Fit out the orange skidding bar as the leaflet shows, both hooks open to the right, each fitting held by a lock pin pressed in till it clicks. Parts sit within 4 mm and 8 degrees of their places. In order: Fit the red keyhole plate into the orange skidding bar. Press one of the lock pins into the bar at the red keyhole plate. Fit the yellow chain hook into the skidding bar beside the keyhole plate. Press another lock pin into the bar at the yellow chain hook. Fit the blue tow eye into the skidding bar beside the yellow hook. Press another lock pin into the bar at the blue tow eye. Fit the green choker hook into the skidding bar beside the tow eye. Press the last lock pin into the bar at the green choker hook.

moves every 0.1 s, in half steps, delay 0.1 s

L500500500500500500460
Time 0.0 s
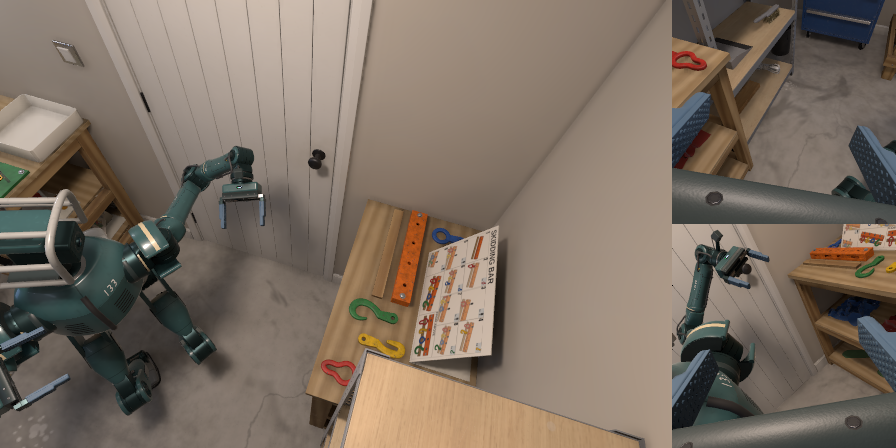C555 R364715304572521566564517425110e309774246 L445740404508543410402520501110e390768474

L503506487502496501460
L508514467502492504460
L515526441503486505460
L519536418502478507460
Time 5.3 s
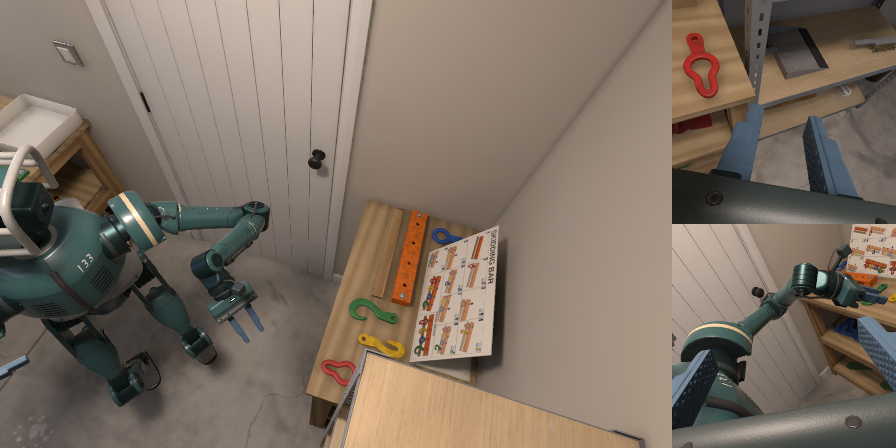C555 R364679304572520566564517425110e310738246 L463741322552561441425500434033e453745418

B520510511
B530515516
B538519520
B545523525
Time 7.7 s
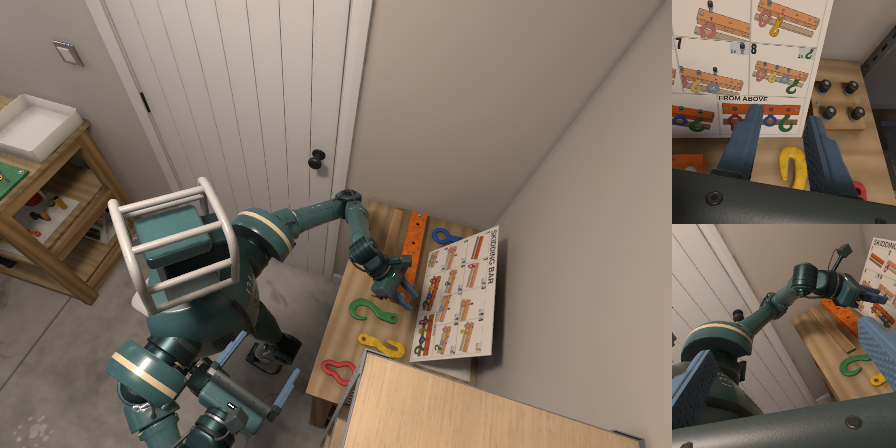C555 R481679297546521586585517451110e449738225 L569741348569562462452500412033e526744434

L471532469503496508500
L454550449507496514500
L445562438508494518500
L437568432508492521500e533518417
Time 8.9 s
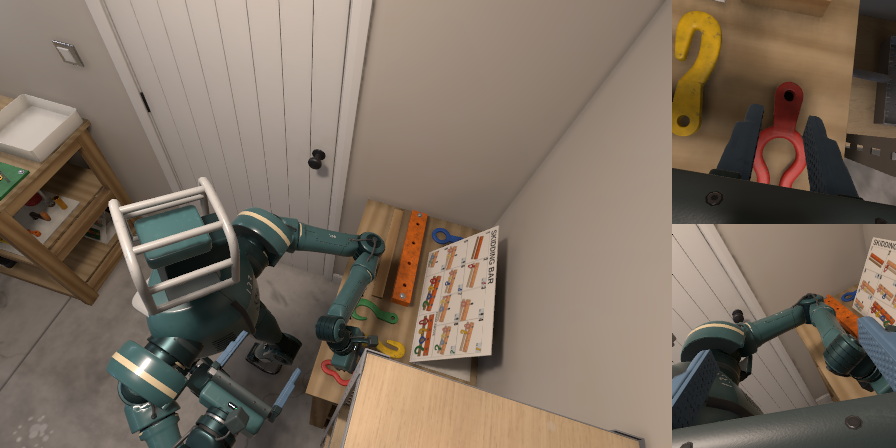C555 R481679297546521586585517451110e449738225 L534779311544588483465500406033e541743387

L465536464504496511500
L482518481502498507500
hold
L500500500
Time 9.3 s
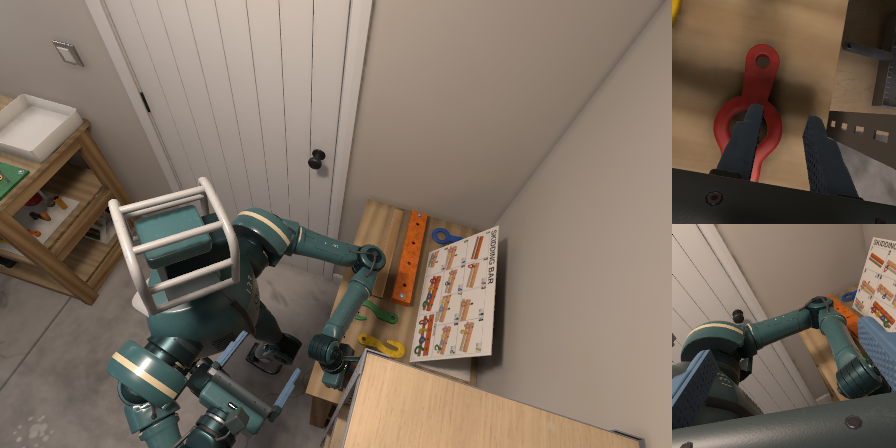C555 R481679297546521586585517451110e449738225 L529783306540591486467500406033e540743381

hold
L499504502
L492522503
L486542507
L482556508
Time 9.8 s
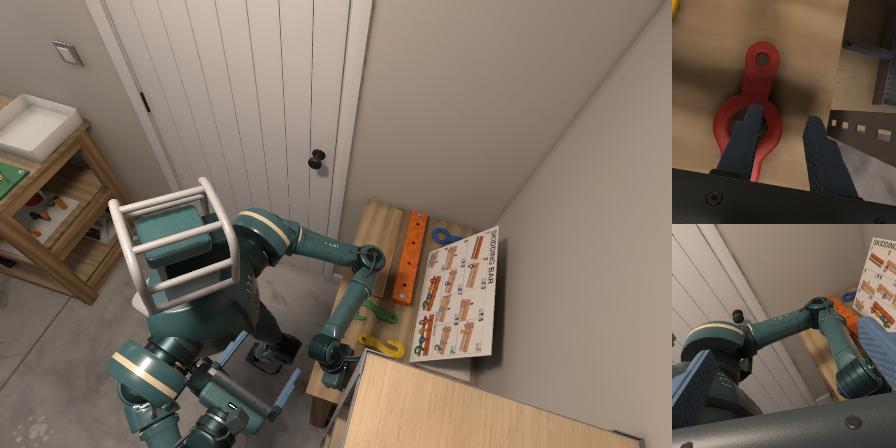C555 R481679297546521586585517451110e449738225 L528788307540591486467500406033e539746381

L485560508
L489556506
L496544502
L500530500
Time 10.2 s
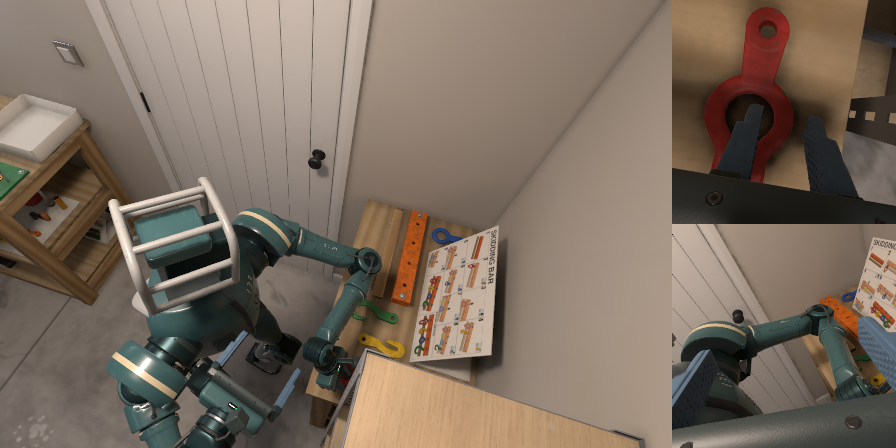C555 R481679297546521586585517451110e449738225 L525798308540591486467500406033e537752383

L500522500500500500467
L500512500
L500508500
hold
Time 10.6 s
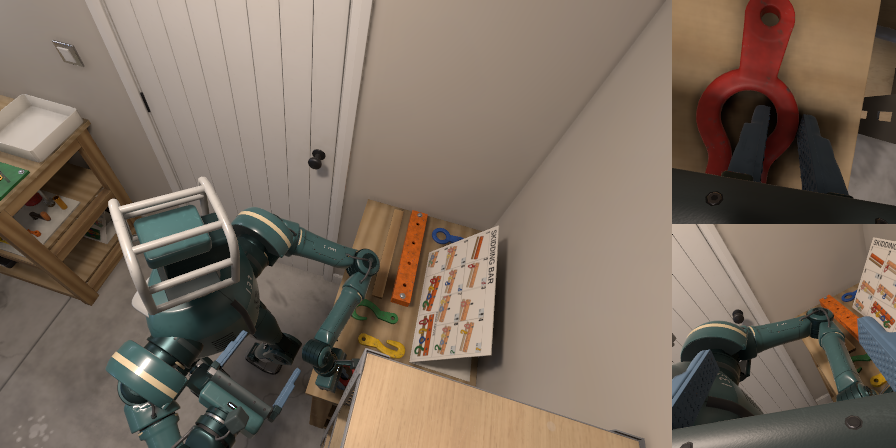C555 R481679298546521586585517451110e449738225 L525801308540590486467500406020e537753383

hold
L500486500
L502462504
L514442526
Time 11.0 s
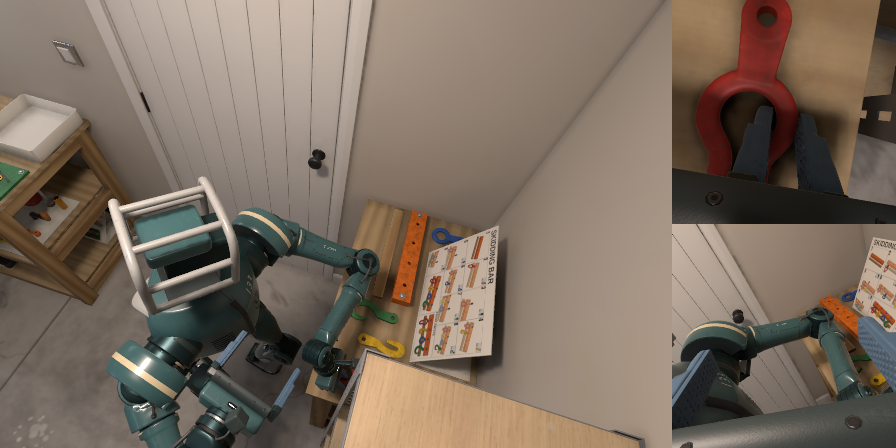C555 R482679297546521586585517451110e449738225 L525800308539591486467500406019e538751383

L521440555
L534454583
L540470597501498498500e504466610
L545480603e492466621
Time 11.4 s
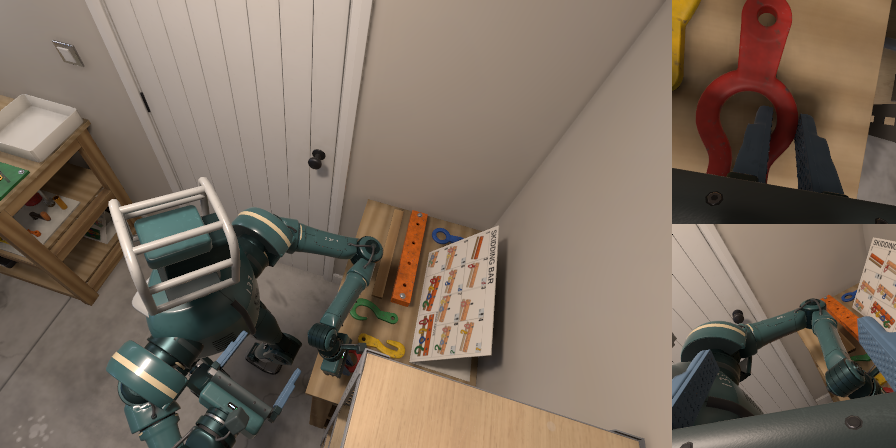C555 R482679297546521586585517451110e449738225 L530790321539591486467499406019e539745400

L545482603501498498500e480466623
L544482605501498498500e467466625
L542482606e454464622
L544480605501498498500e444456618
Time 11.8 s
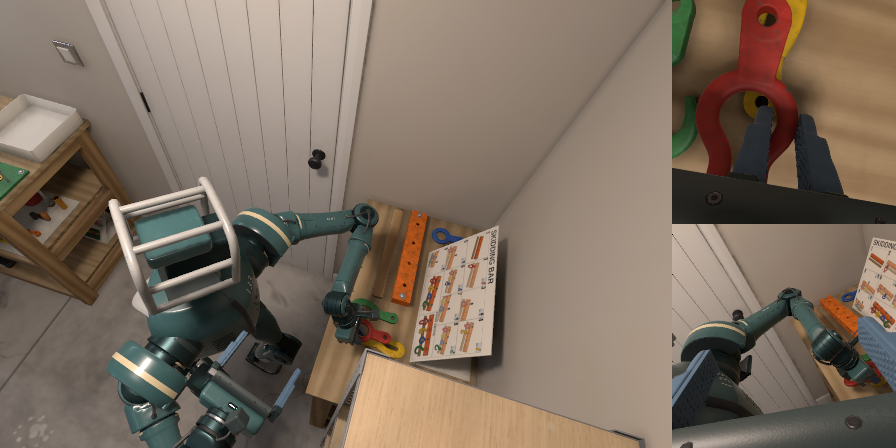C555 R482679297546521586585517451110e449738225 L541786345540591486468499405019e533738426

L544480605
L544482605501498498500
L544482605
L544480605503498497500
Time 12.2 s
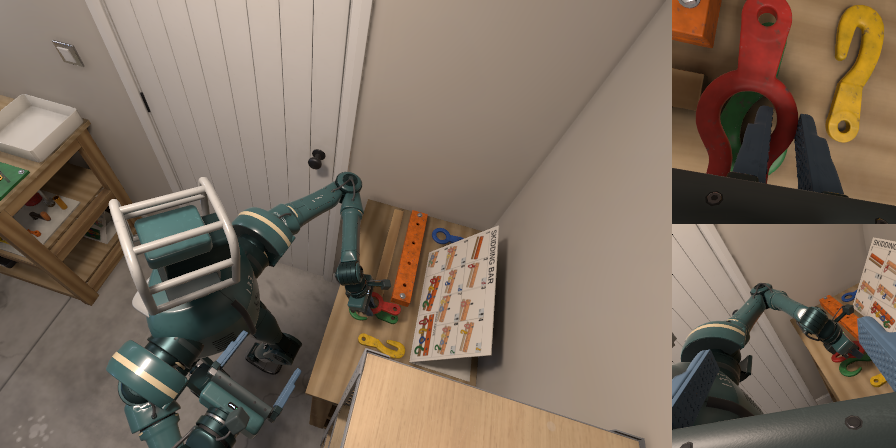C555 R482679297546521586585517451110e449738225 L548783364540591486469499405019e517729448

L542480606
L542482606501496498500
L544482605
L544480605
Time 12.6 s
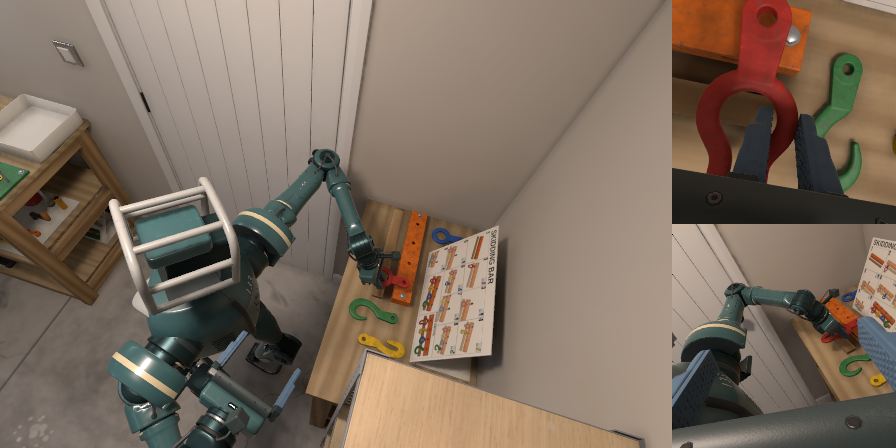C555 R482679298546521586585517451110e449738225 L559780388540591487471499404019e499721460

L544480605
L541480605503498497500e447484518
L539482598e460496513
L532484579501498498500e471496509
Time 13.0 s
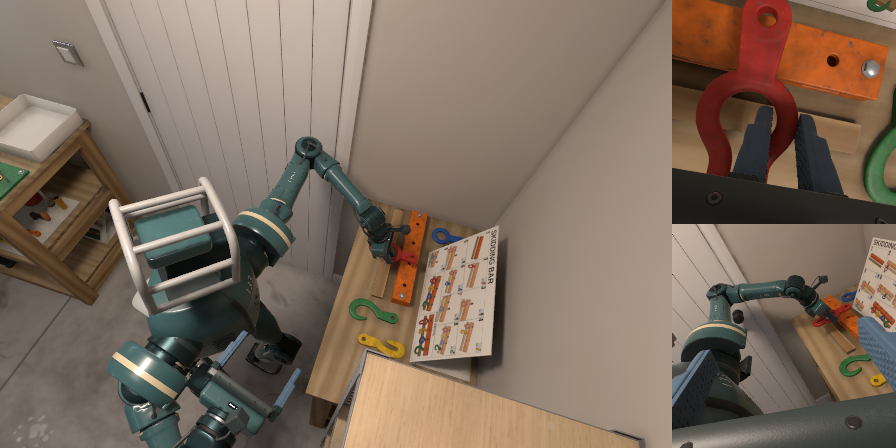C555 R482679298546521586585517451110e449738225 L566777407541590488471500404019e488717464

L522488557
L510492531
hold
hold
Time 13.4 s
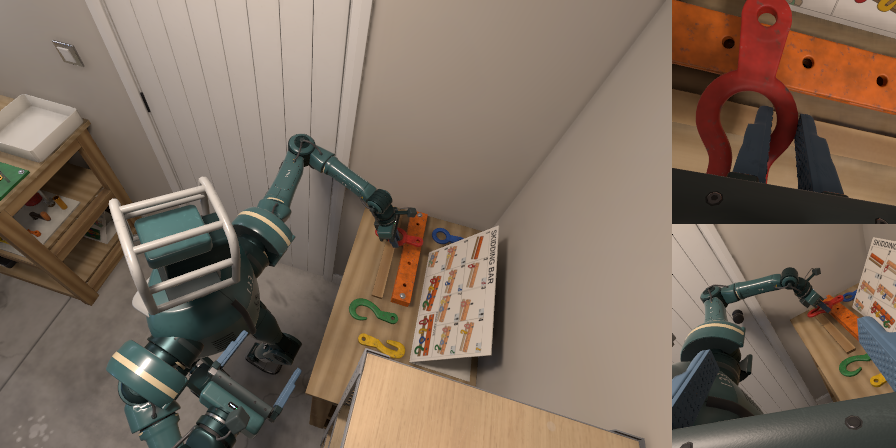C555 R482679298546521586585517451110e449738225 L571775417541590488472500404019e485717465

hold
hold
L496506520
L490516545500502500500
L483528573
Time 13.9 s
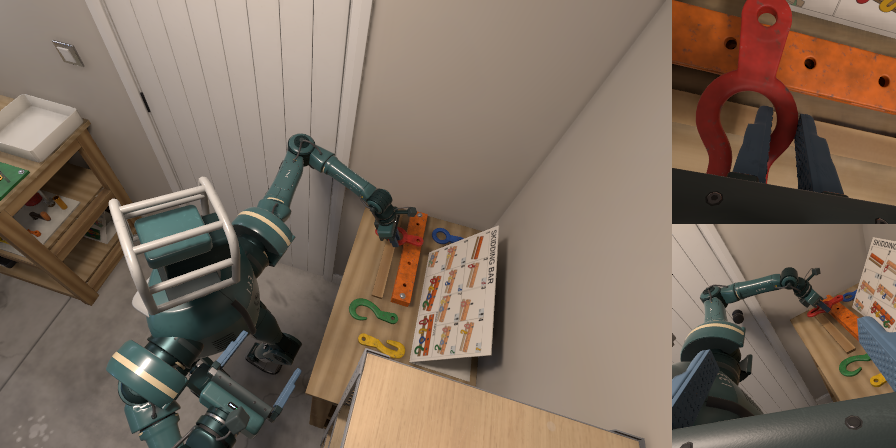C555 R482679297546521586585517451110e449738225 L570776420541590488472500404019e483716466

L480536592
L478540603501502498500
L478542603e458500506
L479544596
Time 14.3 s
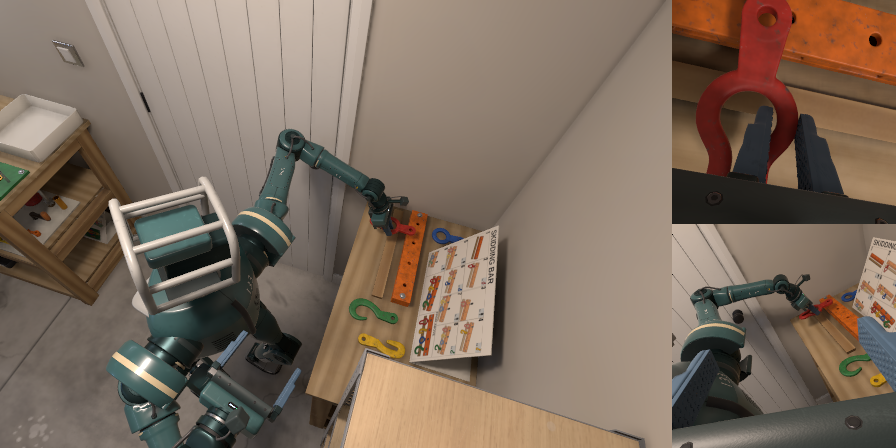C555 R482679298546521586585517451110e449738225 L566785438541590487470499405019e474714467

L483548583503500500500
L489548555
L499542523502500501500
L515524498
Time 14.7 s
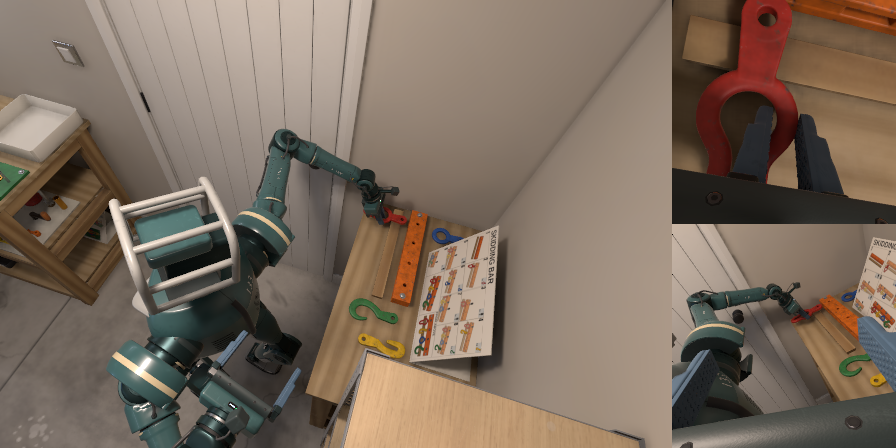C555 R482679298546521586585517451110e449738225 L564795453541590487470500405019e473715467

L529508491
L539498486
L542498486
L544498486
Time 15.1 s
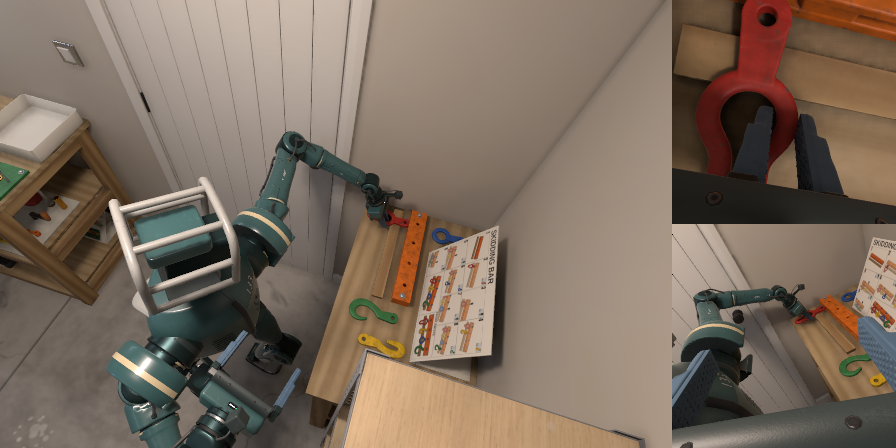C555 R481679298546521586585517451110e449738225 L570798451540591487470500405019e481717466

L543498487
L537498488501500498500
L532498491
L518500495
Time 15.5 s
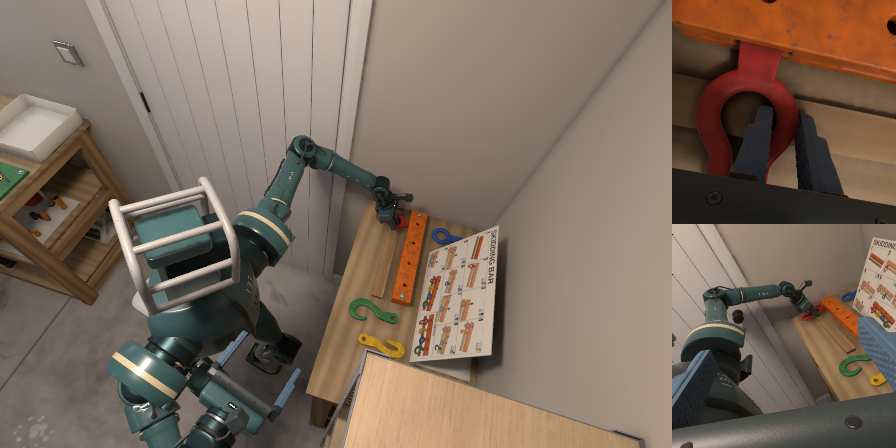C555 R482679298546521586585517451110e449738225 L578798449540591487470500405019e488719465

L508500497500500497500
hold
hold
L507502498500502497510
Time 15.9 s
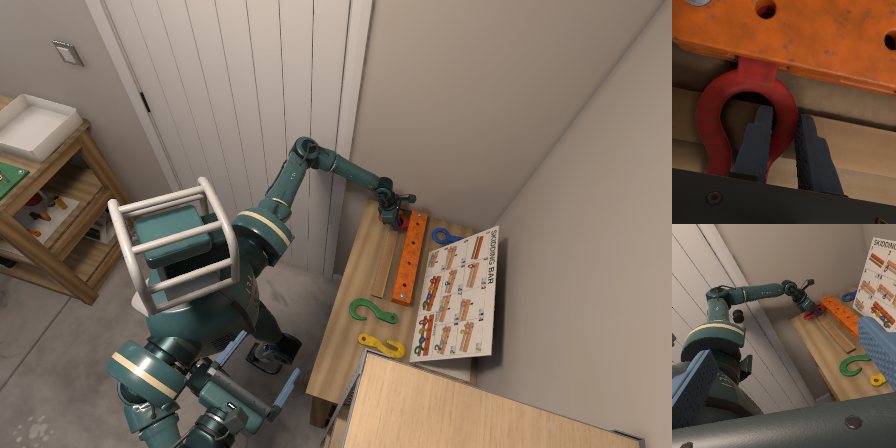C555 R481679298546521586585517451110e449738225 L579798448540591487470500405019e488719464

L507502498500502497509
hold
hold
L498500499
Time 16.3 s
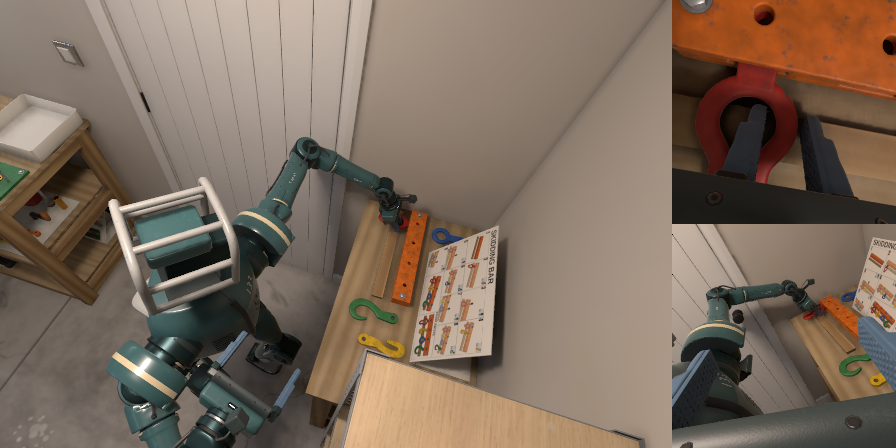C555 R481679297546521586585517451110e449738225 L580798448541590487470500405028e489719464

L497484500
L494464500e485502505
L493444499e475500507
L492438488498500499508
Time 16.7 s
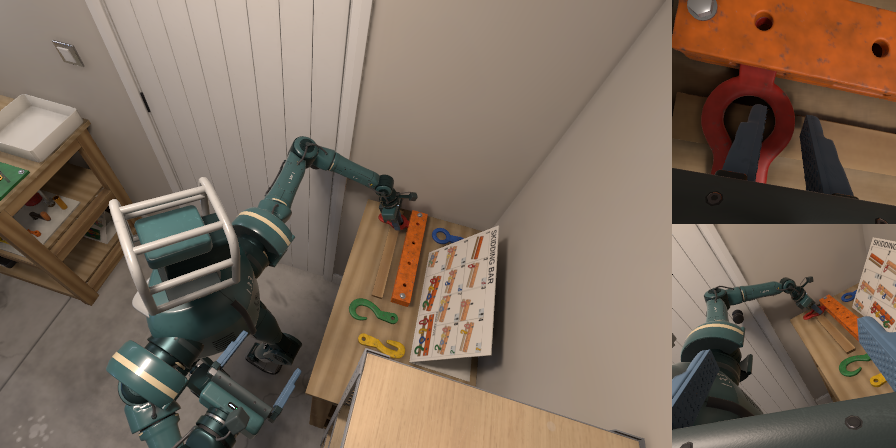C555 R481679297546521586585517451110e449738225 L579791448541590487469500405028e486719465

L493450451497502497500
L493468411497504495500
L493482390498506493500
L494486386497506492500
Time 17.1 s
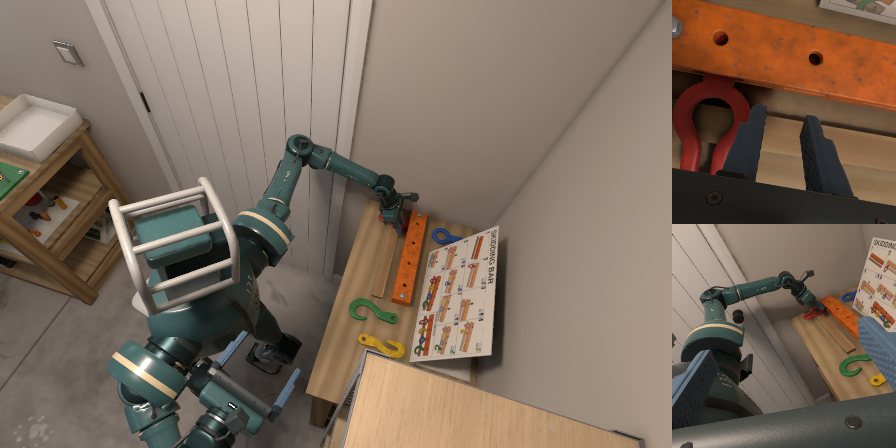C555 R481679297546521586585517451110e449738225 L578783433544589485467500406028e484718465

L494488386494508492500e520510496
L494486383494508492500
L493486384497506492500
L492486381497506492500
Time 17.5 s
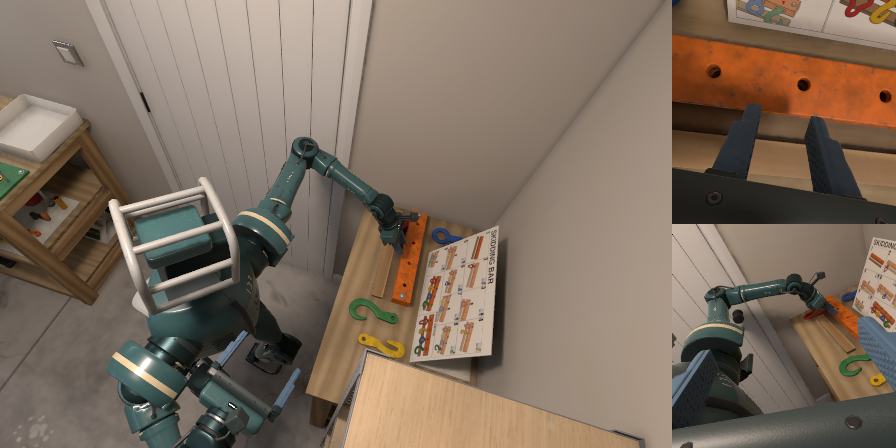C555 R481679297546521586585517451110e449738225 L576780406549585479462499407036e490720464

L492488381497506492500
L493486384495506493500
L493486384494508492500
L493486384495508490500
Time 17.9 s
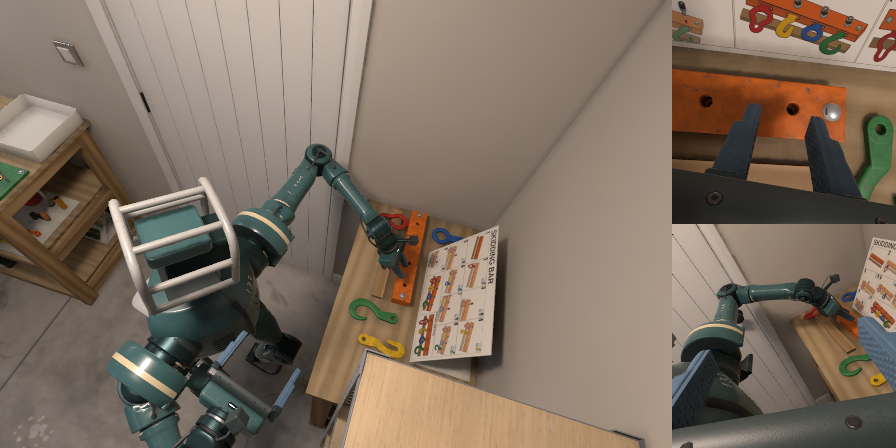C555 R481679297546521586585517451110e449738225 L575777385552582475458499409036e502723459

L493488384497506492500
L495488384497506492500
L500490382494506492500e575520438
L503494385494506492500e574518424
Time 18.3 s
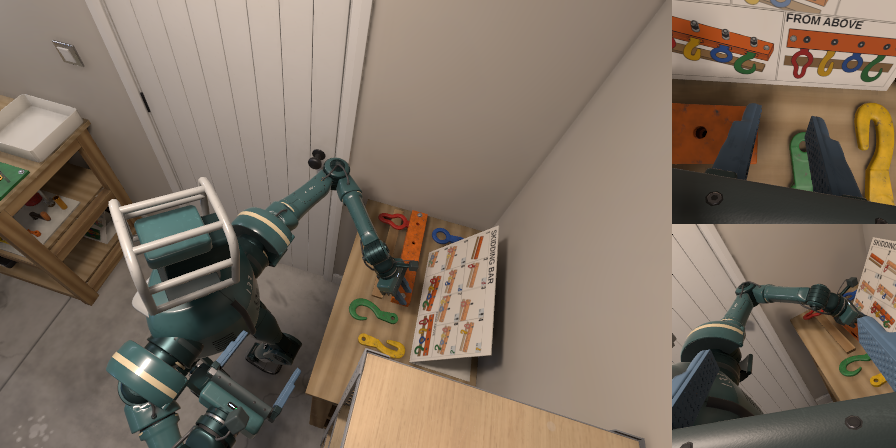C555 R481679297546521586585517451110e449738225 L574775361555578470454499411036e518728448

L507498383497506492500e573522417
L511504382497508492500e567526412
L515508383497508492500e559522408
L517508387497506492500
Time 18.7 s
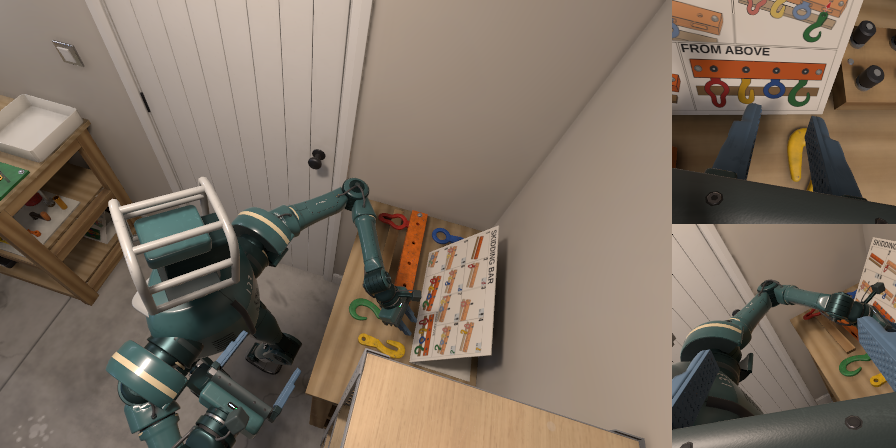C555 R481679297546521586585517451110e449738225 L576776336558574466450499414036e532732430

L518508388495506493500
L518510391495506493500
L516508413497504495500
L510506440497504495500
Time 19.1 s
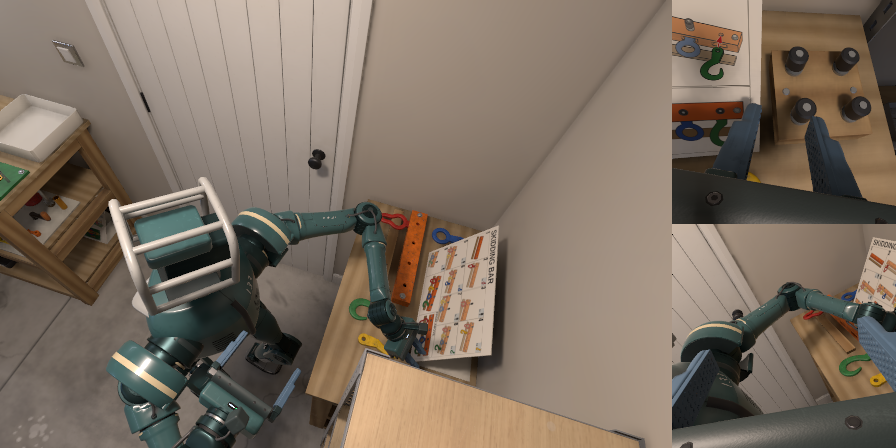C555 R482679297546521586585517451110e449738225 L579778315560570462447500416036e539737411

L507502471
hold
L500500500
hold
hold
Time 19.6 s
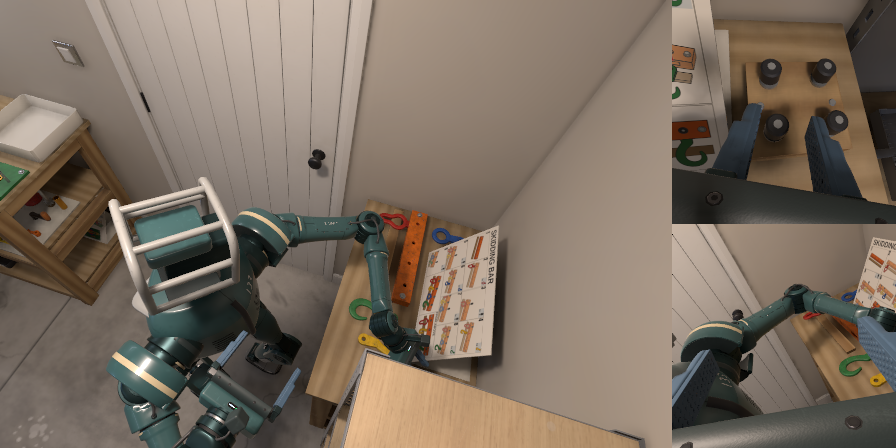C555 R481679297546521586585517451110e449738225 L580778311561569460446500416036e540738408

hold
L508514497
L515528492
L515536492
L510534495
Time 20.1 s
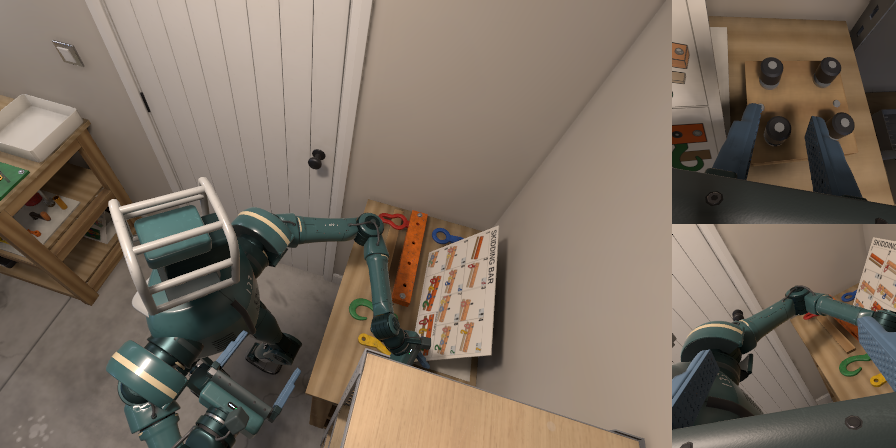C555 R482679297546521586585517451110e449738225 L583782310561569460446500416036e540740406

L503532497e500508494
L501528498500500500464
L500516500
L500508500
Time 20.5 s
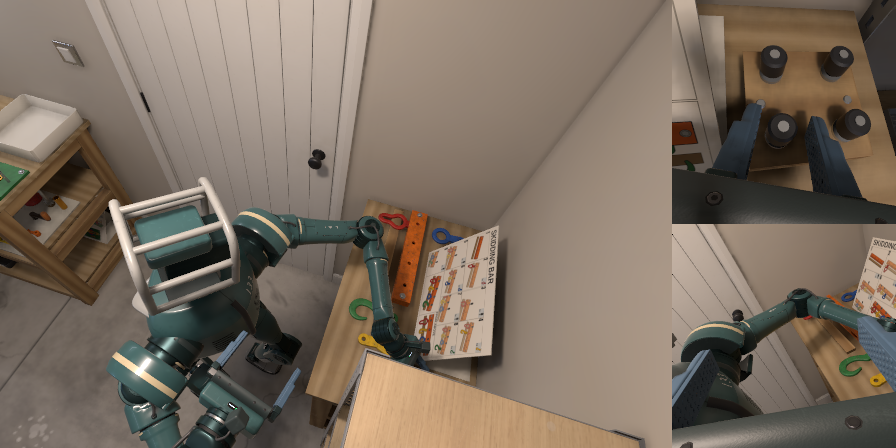C555 R481679297546521586585517451110e449738225 L583788309561569461446500416036e540741405

L500502500
hold
hold
hold
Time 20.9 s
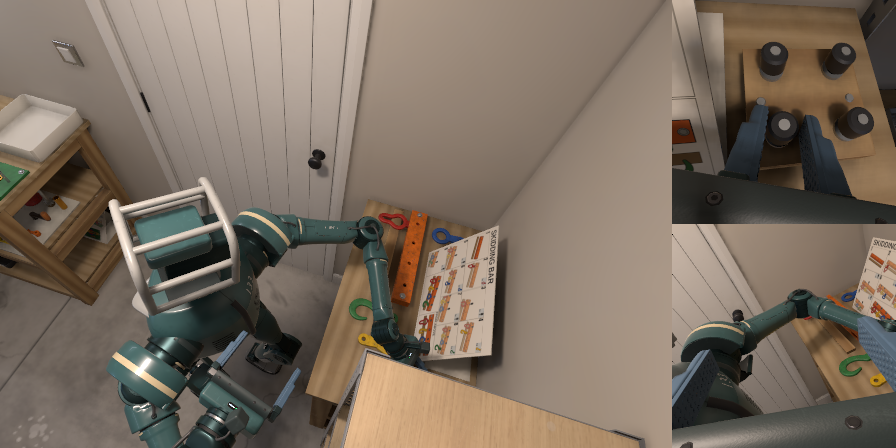C555 R481679297546521586585517451110e449738225 L583788309561569460446500416021e540742405

hold
hold
L500478500
L500454500
L500432500
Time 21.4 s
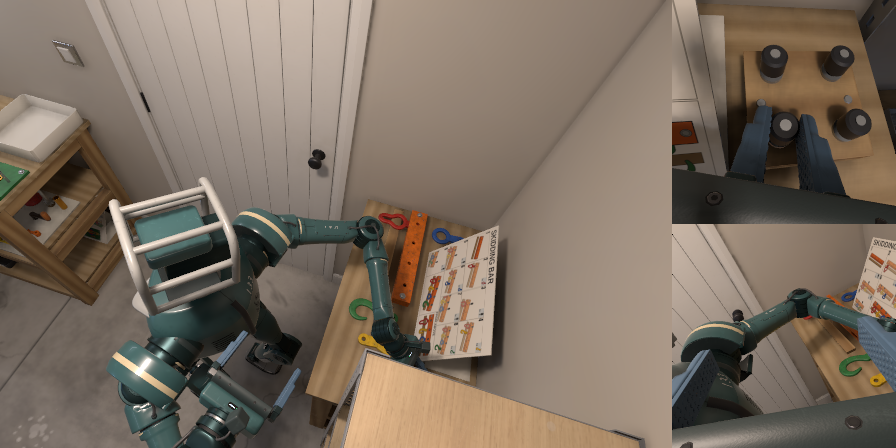C555 R482679297546521586585517451110e449738225 L583784309560569460446500416021e540740405

L499426504
L495428517500498500500
L491438535500494500500
L482464566500490500500e488476556
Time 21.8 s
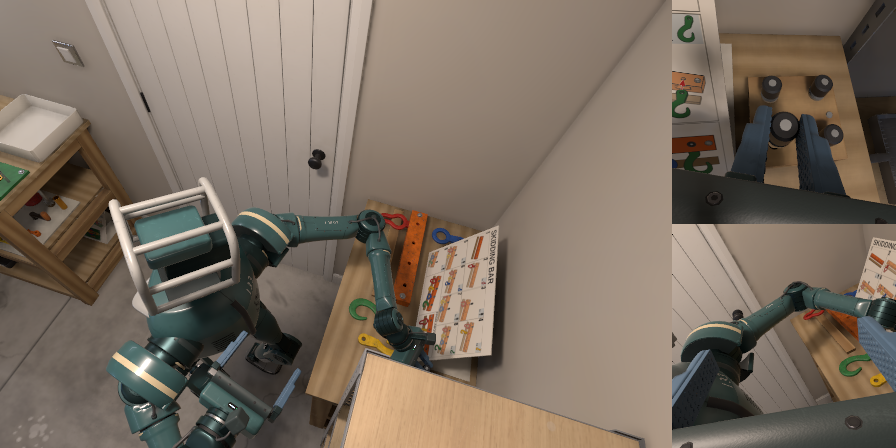C555 R481679297546521586585517451110e449738225 L582770313561569462447500415021e540734409

L475488592500488500500
L470502610500486500500
L470506612500484500500
L472506614500484500500
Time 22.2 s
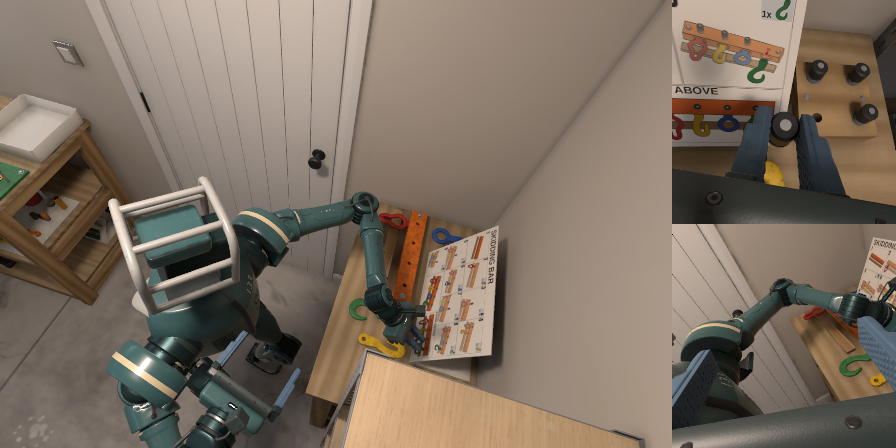C555 R481679298546521586585517451110e449738225 L576769334565569468456500410021e534732427

L476506612500486500500
L483506616500484500500
L491506617502484501500
L500506618502482501500
